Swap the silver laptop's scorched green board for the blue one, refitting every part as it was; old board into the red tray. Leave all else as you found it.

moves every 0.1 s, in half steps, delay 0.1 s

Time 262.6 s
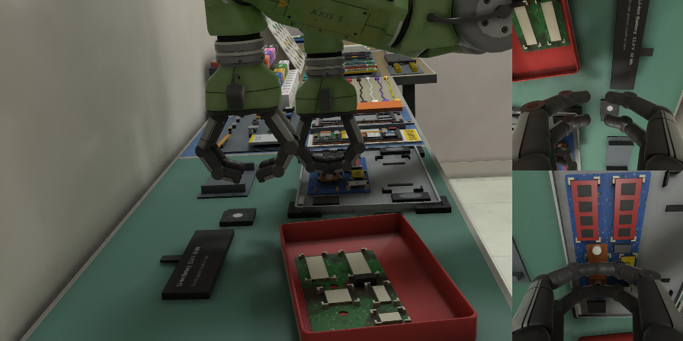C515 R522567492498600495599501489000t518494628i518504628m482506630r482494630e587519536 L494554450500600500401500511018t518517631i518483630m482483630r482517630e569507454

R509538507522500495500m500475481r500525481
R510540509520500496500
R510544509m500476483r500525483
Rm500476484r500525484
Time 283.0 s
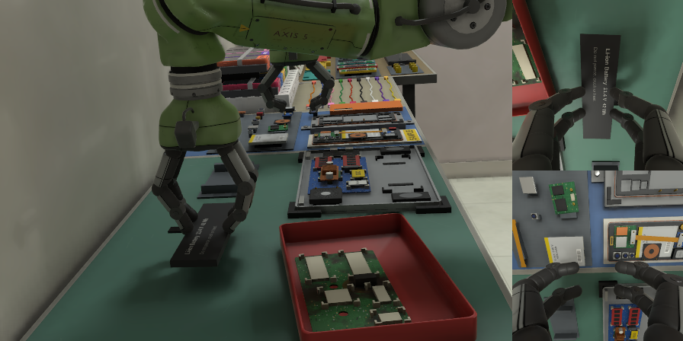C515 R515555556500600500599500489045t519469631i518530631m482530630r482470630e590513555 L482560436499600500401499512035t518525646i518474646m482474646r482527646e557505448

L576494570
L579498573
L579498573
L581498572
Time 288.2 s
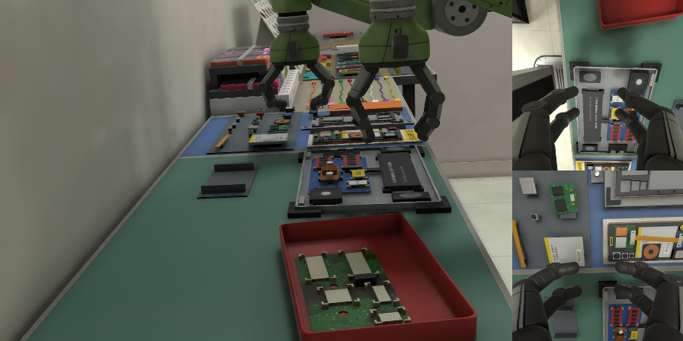C515 R515555556500600500599500489045t519469631i518530631m482530630r482470630e589513555 L544547470500600501401500511056t518536647i518464647m482464647r482536647e616507454

hold
hold
hold
hold
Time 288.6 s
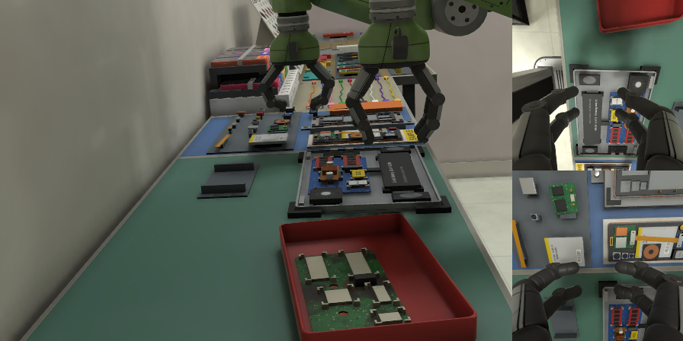C515 R515555556500600500599500489045t519469631i518530631m482530630r482470630e589513555 L544547469500600500401500511056t518536647i518464647m482464647r482536647e616507454

hold
hold
hold
hold
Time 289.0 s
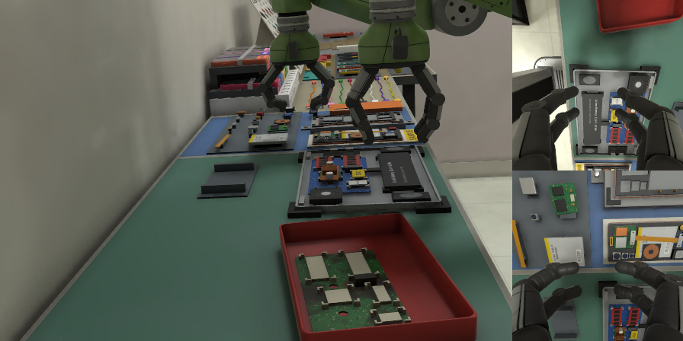C515 R515555556500600500599500489045t519469631i518530631m482530630r482470630e589513555 L544547469500600500401500511056t518536647i518464647m482464647r482536647e616507454

done
